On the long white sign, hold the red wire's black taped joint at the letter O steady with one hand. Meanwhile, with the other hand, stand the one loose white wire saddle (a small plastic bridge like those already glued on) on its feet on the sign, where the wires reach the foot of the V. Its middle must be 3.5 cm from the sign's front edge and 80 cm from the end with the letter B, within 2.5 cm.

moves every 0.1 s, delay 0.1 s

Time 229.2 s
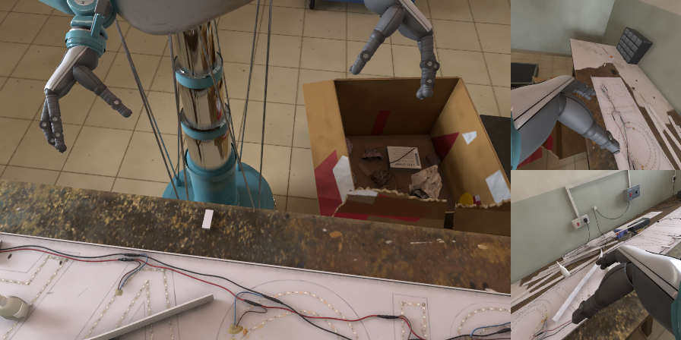C555 R431633364551552431418506444096t515488623i521606624m504606625e366588441 L550609370474559423405472510096t515512623i521394624m504394625e559599475

hold
Rm500498500
Ri498500500m500481499
Ri496500500m500456485
Ri495500500m501445462
Rm502459456
Ri498500500m502482469
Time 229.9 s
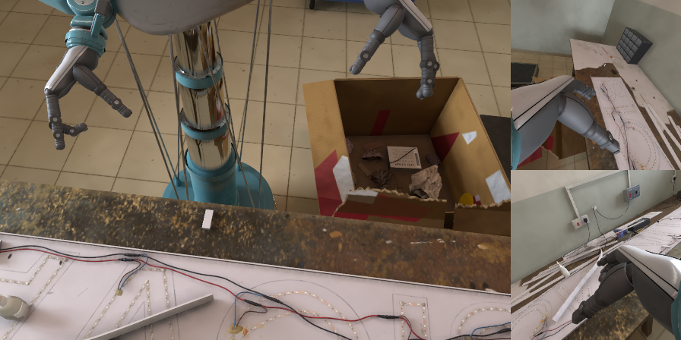C555 R431633364551552431418506444076t515488623i517605624m505553600e366588441 L550609370474559423405472510096t515512623i521394624m504394625e559599475

Rm501496487
Rm500499494
Ri499499500m500500495
R501500500500499500500t500506501i499494501 L498500498500502499500t500494501i500506501m500506500
R503500499500498500500t500511501i500489501 L495501495499504497500t500489501i500511501m500512500
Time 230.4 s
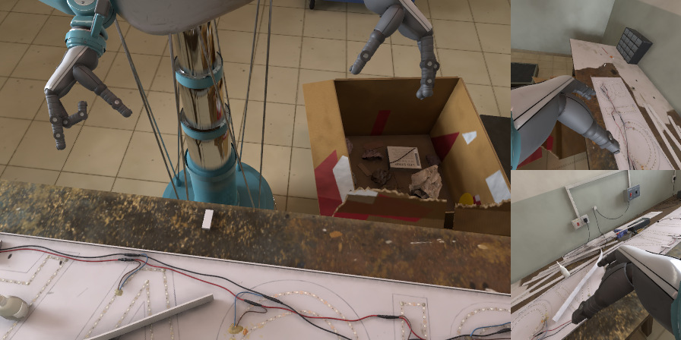C555 R431633364551552431418506443071t515488623i515604624m506544575e366588441 L550609370474559423405472511096t515512623i521395624m504394625e559599475

R506499498500497501500t500512501i500486498 L491502490498507494500t500489501i500512501m500512500
R508498498500495501500t500511499i500487493 L487503486497511491500t500488500i500512500m500512500
R510498498501493501500t500511494i500489489 L484503483497514489500t500488500i500511500m500512500
R512498497501492502500t500511488i500495493 L482503481497515488500t500488500i500511500m500512500
R515498496500491502500t500504494i500497494 L481503481497515488500t500488500i500511500m500512500e501495489
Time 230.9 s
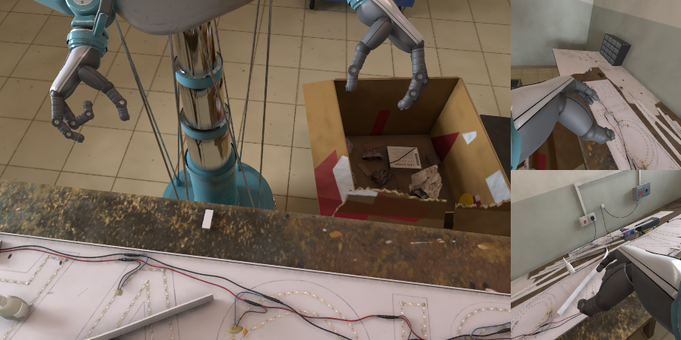C555 R436632364556553437424504435039t516509619i515582615m506544574e365589437 L543611362468561427406489532061t515491624i521416626m504415625e559598472

R516497495500490502500t500502494 L482503481496515488500t500489500i500511500m500512500e502494488
R516497495501489502500t500501499i500498499 L482504481496515488500t500490500i500512500m500512500e501494488
R517497496501489502500t500505498i501496500m500500498 L482504481496515488500t500491500i500513500m500512500e500494487
R517497496500489502500t500501500i500499500m500499500 L481503481497515488500t500490500i500506500m500505500
R516497496500490502500t500503500i500498499m500500499 L482503481497515489500t500492500i500505500m500505500
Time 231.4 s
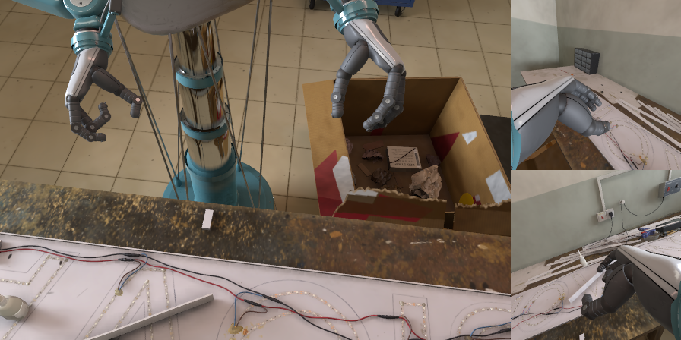C555 R445631362565556449437502422033t516513614i516579613m506544573e363590429 L533613352463564433418512556028t515476625i521433626m504433625e559595465

R517497495501490502500t500504499i500496498m500500497 L482503481496515489500t500498499i500504499
R517497495501489502500t500506499i501495498m500500497 L481503481496515488500t500495498i500507498m500505499
R517497495500489501500t500498497i500504500m500500502 L482503481497515488500t500499500i500501500m500501500
R516497496500489501500 L482502480497515488500t500496500i500502500m500501500
R516498496501490502500 L482503481497515488500t500493499i500503499m500501499e499485478
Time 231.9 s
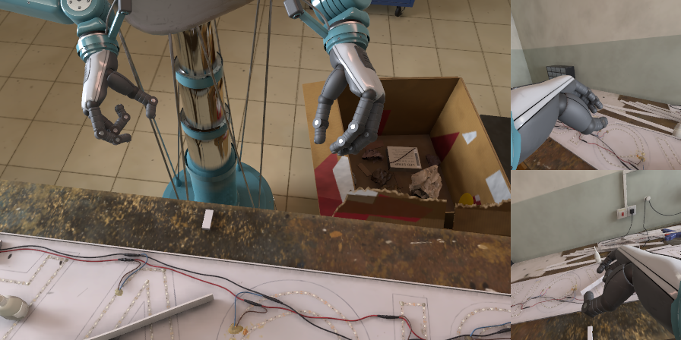C555 R455629360572558463454501411032t515515611i516580612m506543573e363591419 L524615341460569440441531575019t515470624i521438625m504436625e558590455

R517497495501490502500 L481503481496515488500t500501500i500499500m499500500e498484477
R517497495501489502500t500499500 L482503481496515488500t500502501i500497501m500499500
R517497495500489502500 L482503481497515488500
R517497495500490502500 L481503481497515489500
R517497495501490502500 L480503480497515489500
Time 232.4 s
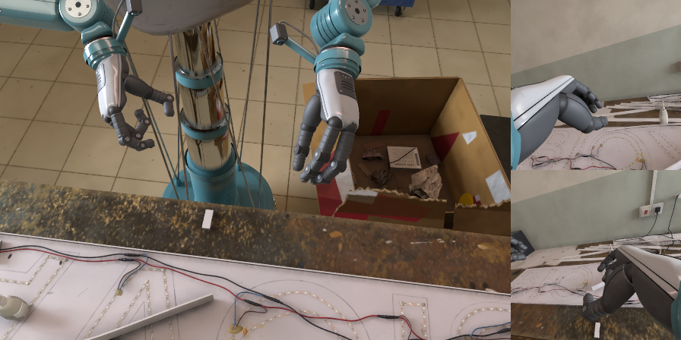C555 R464628359575561477471500404035t515513611i515581612m506544574e364592407 L514617331460575447473545585019t515470625i521436626m504436625e556581443

R516497496501490502500 L481503481497515488500
R515498496501490502500 L481503481497515488500
R515498496500491502500 L480503480497514488500
R516497496500493501500 L478503478497514489500
R514497497 L479503479497510492500
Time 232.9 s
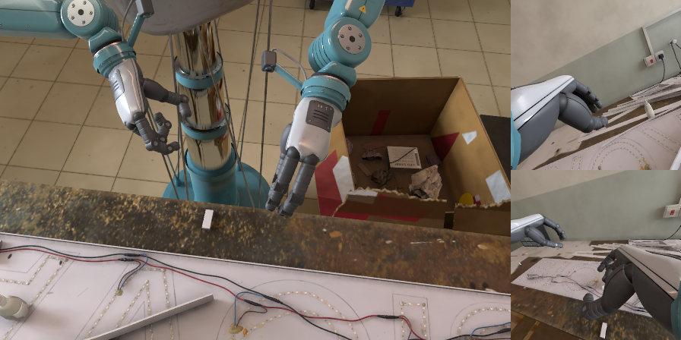C555 R472627357576564489486500401035t515513611i515581612m506544574e366592397 L505619321464580453503552585020t515470625i521436626m504436625e547572431

R511498498 L483502481498505495500
R507499499500499500500 L489502488
L495500495
hold
hold
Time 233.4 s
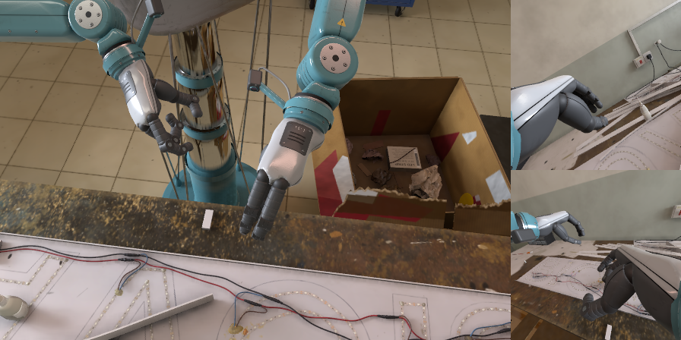C555 R476626357576564491489500401035t515513611i515581612m506544574e370594394 L498619315465582454513553584020t515470625i521436626m504435625e531568422

hold
hold
R500501500 L500502500
R500505500e500503497 L501505500e499505500
R500510500e500507493 L500509500e500510500
R500514500e500511492 L500514500e501514500
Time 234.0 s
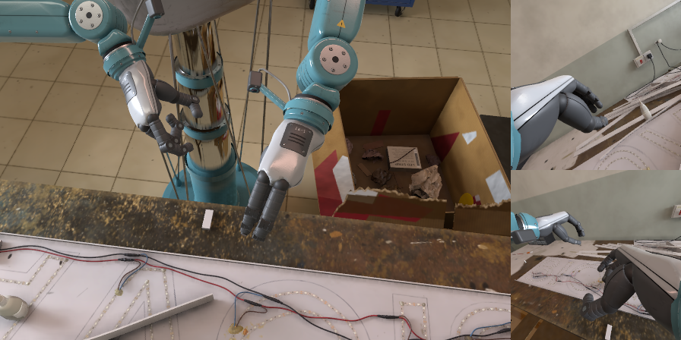C555 R476628357576564491489500401035t515513611i515581612m506544574e370595393 L498621315465582454513553584020t515470625i521436626m504435625e530570422

R500518500e500515492 L500518500e501518500
R500522500e500517493 L500522500e499521499
R500526500e500519495 L500526500e495524499
R500525500e501519496 L500525500e495524499
R500520500e500518496 L500521500e500521499
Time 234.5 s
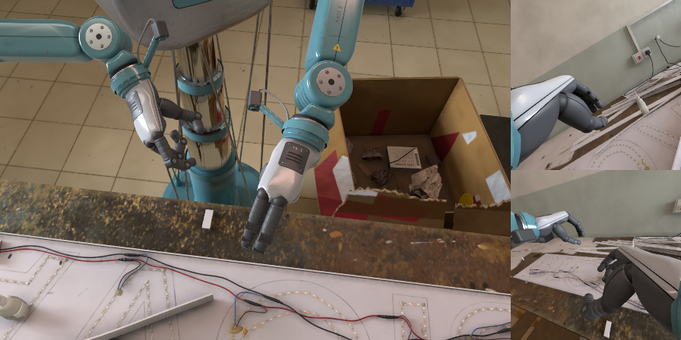C555 R476638357576564491489500401035t515513611i515581612m506544574e370602391 L498631315465582454513553584020t515470625i521436626m504435625e530579422

R500518500e500518496 L500519500e503519499
R500520500e500519496 L500520500e503520499
R500520500e500519496 L500520500e504521499
R500520500e500519497 L500520500e503521499
R500520500e500519497 L501520500e503520499
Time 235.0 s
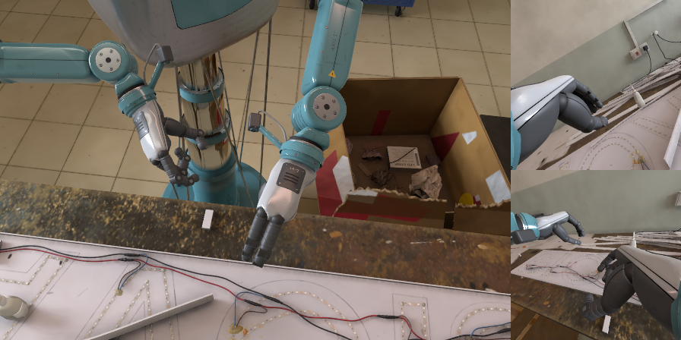C555 R476649357576564491488500401035t515513611i515581612m506544574e370612389 L498642315465582454513553584020t515470625i521436626m504435625e531590422

R500520500e500519497 L500519500e504520499
R500519500e500519497 L500519500e505520499
R500520500e500519497 L500521500e503521499
R500521500e500519497 L500521500e503521499
R500520500e500519497 L500520500e504521499
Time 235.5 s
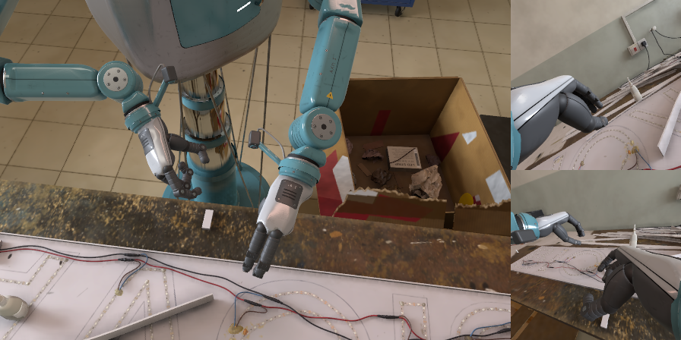C555 R476661357576564491489500401035t515513611i515581612m506544574e370624387 L498654315465582454513553584020t515470625i521436626m504435625e533603422

R500519500e500519497 L500519500e505520499
R500520500e501519497 L500520500e504521499
R500520500e501519496 L500520500e505521499
R500521500e501519496 L500521500e505522499
R500521500e500519497 L500521500e505522499
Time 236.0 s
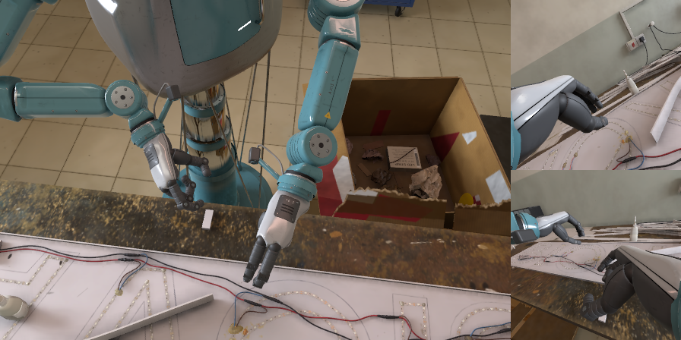C555 R476670357576564491489500401035t515513611i515581612m506544574e370632386 L498664315465582454513553584020t515470625i521436626m504435625e535612421

R500520500e500519497 L500520500e506522499
R500520500e500519497 L500520500e506522499
R500520500e501519497 L501520500e506522499
R500519500e500518497 L500519500e506521499
R500519500e500518496 L500518500e507521499
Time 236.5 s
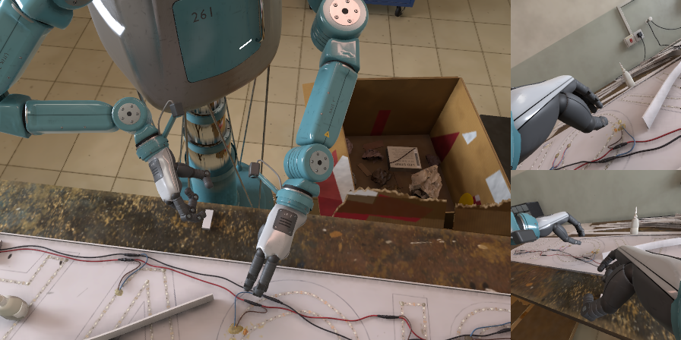C555 R476682357576564491489500401035t515513611i515581612m506544574e370644384 L499676315465582454513553584020t515470625i521436626m504435625e539626421

R500519500e500518496 L500519500e507522499
R500517500e500518495 L500518500e508521499
R500514500e500516494 L500513500e511519498
R500509500e500511495 L500508500e508512499
Re500504497 Le503506500
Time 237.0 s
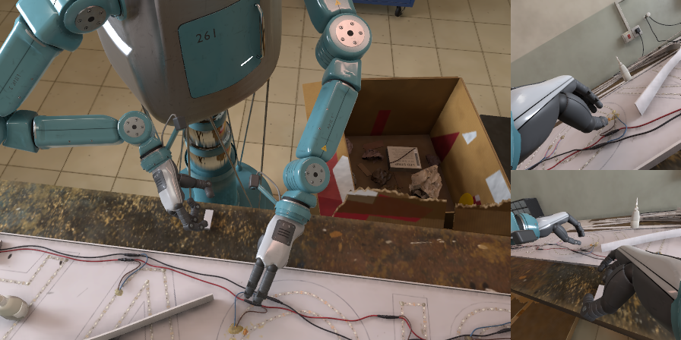C555 R476690357576564491489500401035t515513611i515581612m506544574e371651382 L498684315465582454513553584020t515470625i521436626m504435625e543635420

hold
hold
hold
R500508500 L499507499t500497500i500502500m500501500
R500515500501501500500 L499513498t500496500i500504500m500505500
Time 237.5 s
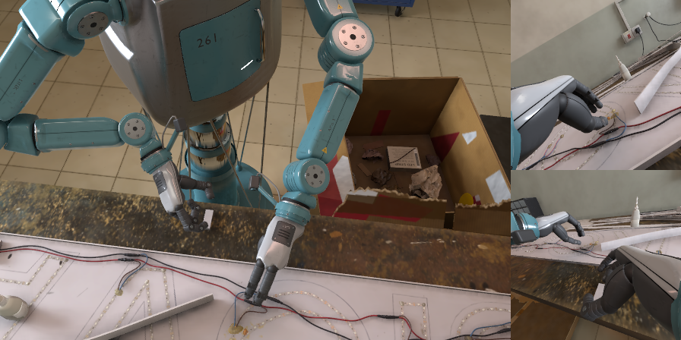C555 R476691357576564491489500401035t515513611i515581612m506544574e371652381 L499684315465582454513553584020t515470625i521436626m504435625e544636420

R499520500 L499520498t500496500
R500520500 L499523497500501500500t500497499i500503499m500501500
R500516500 L500520498t500492498i500505498m500501499
R500511500t500503496i500497496 L500513499t500498500i500503500m500503500
R500507500t501508496i501492496 L500508501t500498501i500503501
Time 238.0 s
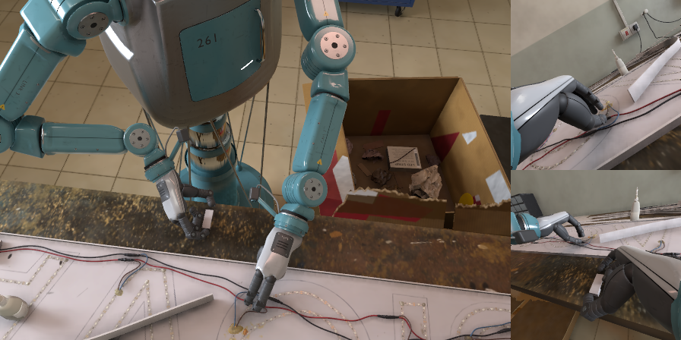C555 R476700357576564491488501401035t515513611i516581612m506544574e372655384 L498694313465581454513553584007t515463623i521443624m504440625e533641419

R500505500t501506498i500499500 L500505500t500499501i500502501m500504501
R500504500t500502499i500498499m500500499 Lt500497500i500505500m500505500
Rt500504498i500495498m500500497 L500504500t499497501i500506500m500505500
R500504500t500505497i500493497 Lt499498501m500505500
Rt500505498m500500497 Lt499501500i500502499m500501499
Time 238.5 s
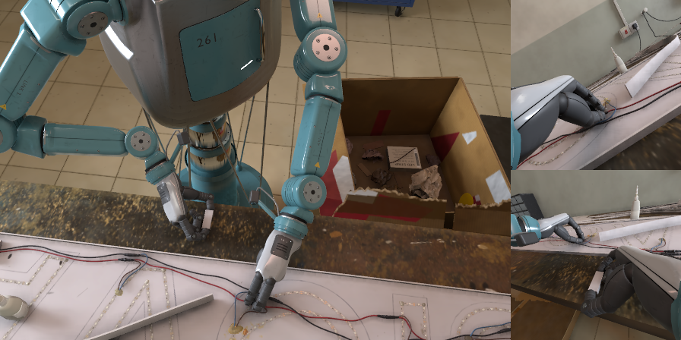C555 R476701356576564491488500401026t517519607i517575607m506544572e372655385 L498696313465581454513553584000t516458624i521446626m504445626e531641419

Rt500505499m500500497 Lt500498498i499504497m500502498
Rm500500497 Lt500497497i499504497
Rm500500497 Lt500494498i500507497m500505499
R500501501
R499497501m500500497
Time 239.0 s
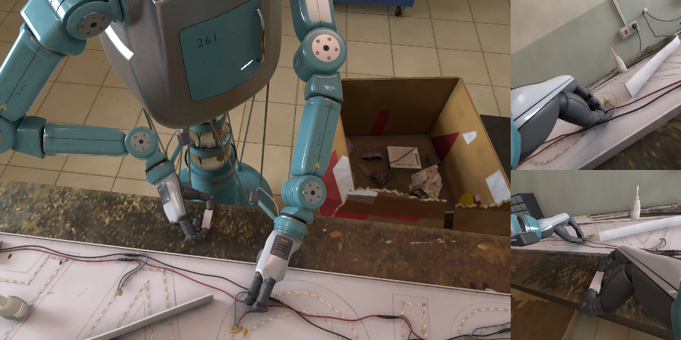C555 R476701356576564491488500401025t517519606i516575607m506544568e372655384 L498696313465581454513553584000t515457623i521448625m504445626e531641419

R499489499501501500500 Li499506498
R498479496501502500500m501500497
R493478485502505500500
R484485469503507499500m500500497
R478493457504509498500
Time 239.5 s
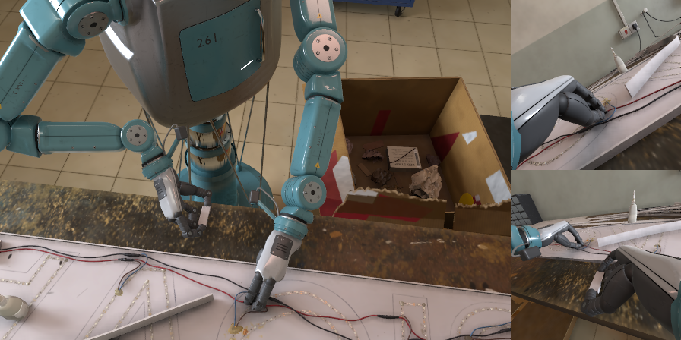C555 R474694352576565489483503402025t516519606i516575607m507544565e370650379 L498696313465581454513553583000t515457624i522449626m504446626e531641419

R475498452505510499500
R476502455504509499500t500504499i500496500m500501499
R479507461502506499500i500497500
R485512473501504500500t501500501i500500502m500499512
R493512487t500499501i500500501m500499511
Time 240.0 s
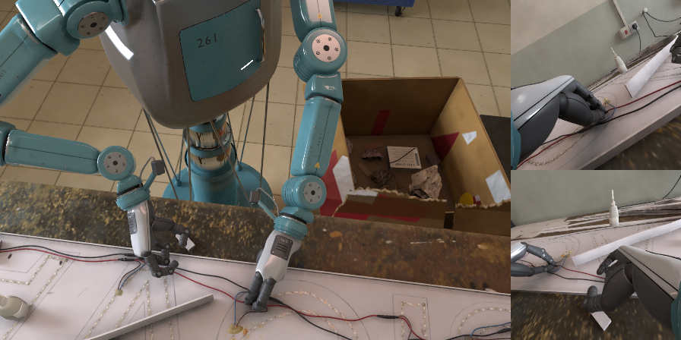C555 R462695329575564482470509405016t517525605i517568606m506545563e367639372 L498696313465581454513553583000t515457624i522448626m504446626e531641419

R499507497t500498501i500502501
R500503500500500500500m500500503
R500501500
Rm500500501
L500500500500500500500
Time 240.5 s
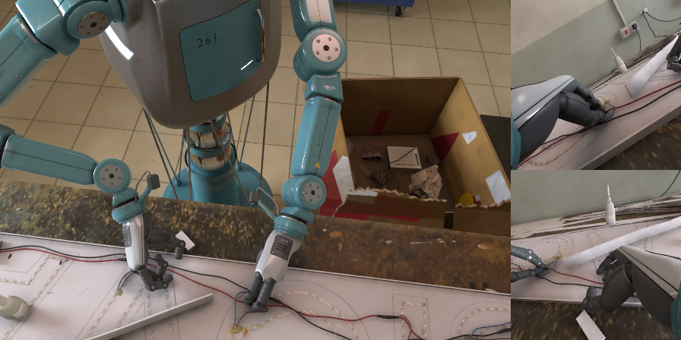C555 R462697328575564482469510405018t517524606i517570607m506543574e367640372 L498696313465581454513553583000t515457624i522448626m504446626e531641419

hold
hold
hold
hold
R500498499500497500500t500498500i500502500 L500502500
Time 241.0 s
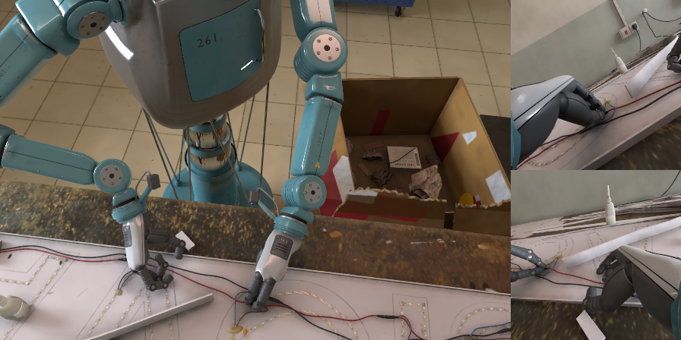C555 R462697328575564482469510405018t517524606i517570607m506543574e367640372 L498696313465581454514554583000t515458624i522449626m504447626e532641419

R500496499499493500500t499492501i499508500 L500503500
R500493501499488501500t498489505i498511505
R500492503498485502500
R500494505498482502500i499504503
R501497508498481501500
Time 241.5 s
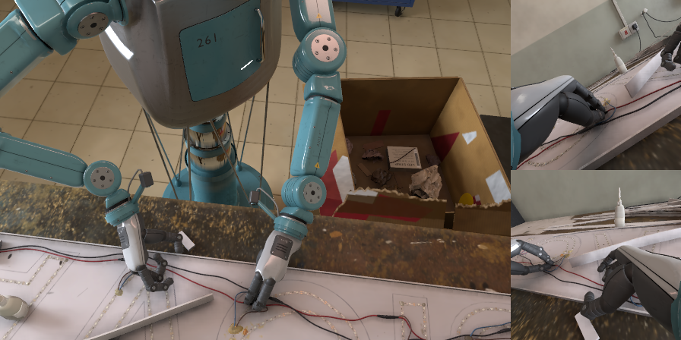C555 R462694329576565494487507401034t515513611i515581612m506543574e365629367 L498696313465581453514554583000t515458624i522449626m504447626e531641419

R501499510498481501500
R502500510498481501500
R502500509498481502500
R502500509498481502500
R502500510498481501500
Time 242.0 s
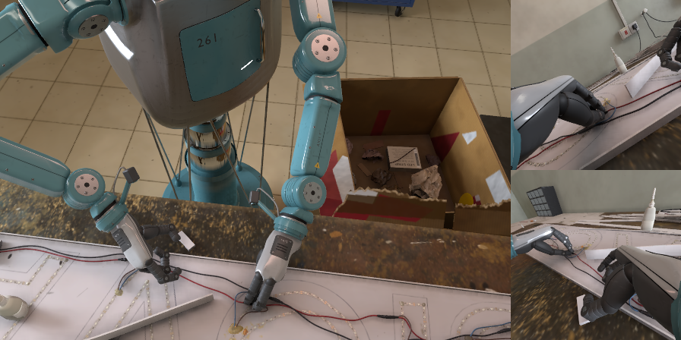C555 R462694334573567516518503402035t515512611i515581612m506543574e365621364 L498696313465581453514554583000t515458624i522449626m504447626e531641419

R502500510498481501500
R502500510498481502500
R503500509498481502500
R503500510498481501500
R503502510499482501500
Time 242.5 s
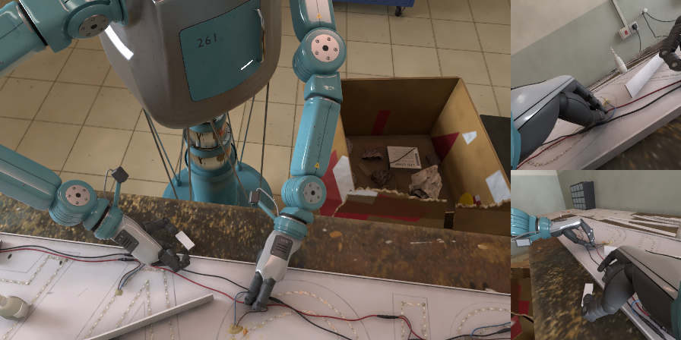C555 R463694341561570537551501414035t515512611i515581612m506543574e365620363 L498696313465581453514554583000t515458624i522449626m504447626e531641419

R503507509499486501500
R503512507499490501500
R501513505
R500511502
R498507503
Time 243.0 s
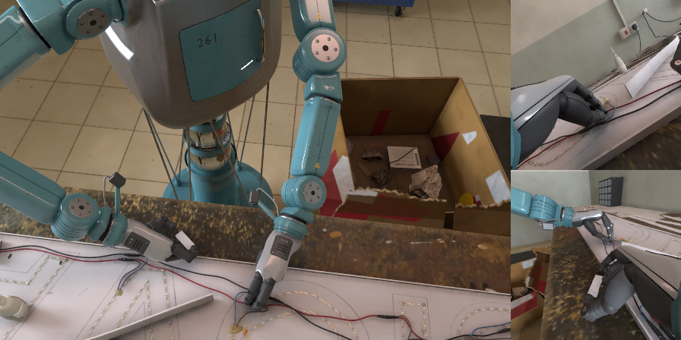C555 R463699346550572548569500428035t515512611i515581612m506543574e367627364 L498696313465581454514554583000t515458624i522449626m504447626e531641419

R496503505
R493504507
R494505506t501503496i501497496
R496506505t501508495i501492496
R499506503t501506498i500499500
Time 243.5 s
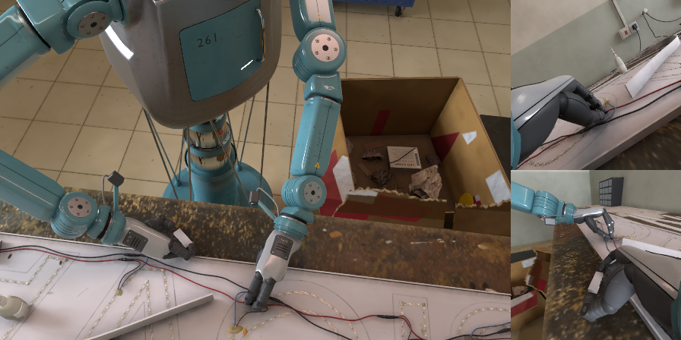C555 R461700348550572548569499428032t516514609i516579610m506544575e366627366 L498696313465581453514554583000t515458624i522449626m504447626e531641419

R500504500t500502499i500498499m500500499
R500503499t501505498i501494497m500500497
Ri501493497m500500497
Rt500505498m501500497
Rt500506499i501494499m501500497
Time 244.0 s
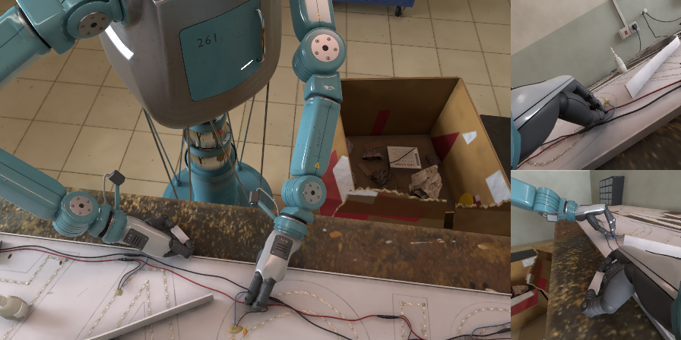C555 R461701349550572548569500428025t517519606i516575607m506543571e366628366 L498696313465581453514554583000t515458624i522449626m504447626e531641419

Rm500500497
Rm500500497
R499499499
R500496499m500500497
R500492499501503500500
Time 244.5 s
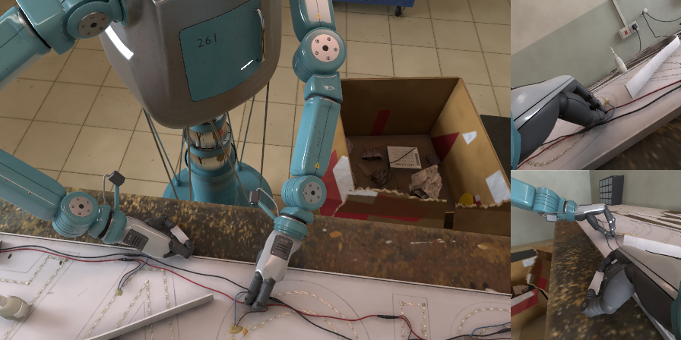C555 R461701349550572548569500428024t517519607i517574608m506543567e366627366 L498696313465581454514554583000t515458624i522449626m504447626e531641419

R500489500501507499500
R499488499501512499500m500501498
R498488496502516499500
R498490492502518498500
R499495489502519498500
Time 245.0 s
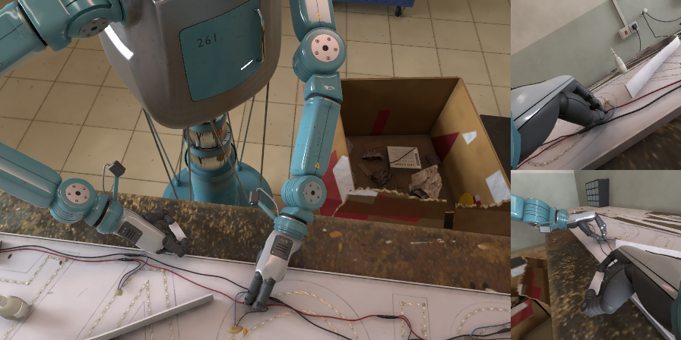C555 R461696348558571541556501417025t516519607i517574608m506544564e364621366 L498696313465581453514554583000t515458624i522449626m504447626e531641419

R499498487502520498500
R499499486502520499500
R499500486502520499500
R500500486502519498500e499513506
R500500487502519498500e499518509
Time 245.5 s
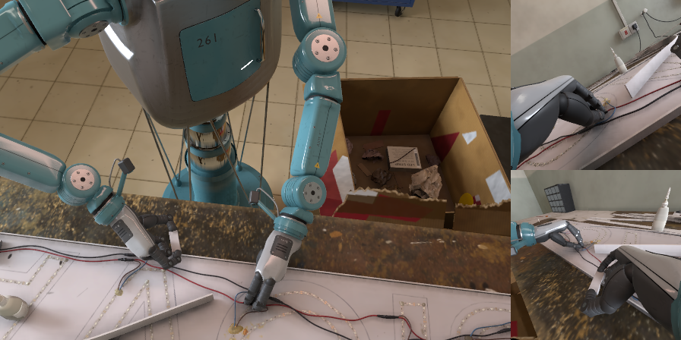C555 R461694339572567517520504402025t516519607i517574608m506544563e363623367 L498696313465581454514554583000t515457624i522449626m504447626e531641419

R499500487502519499500
R500500486502520499500
R500500486502520498500
R501501487502518498500
R500504488502516499500
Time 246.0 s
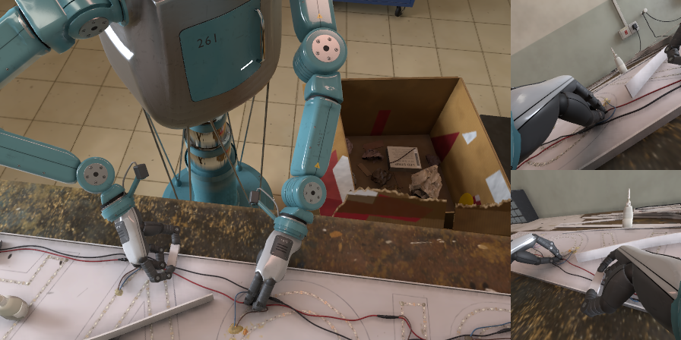C555 R461694331576565493485508401025t516519607i517574608m506544563e364634372 L498696313465581454514554583000t515457624i522449626m504447626e531641419

R500507490502513499500
R500511494501508500500
R501512497500503500500
R500510499
R500507500
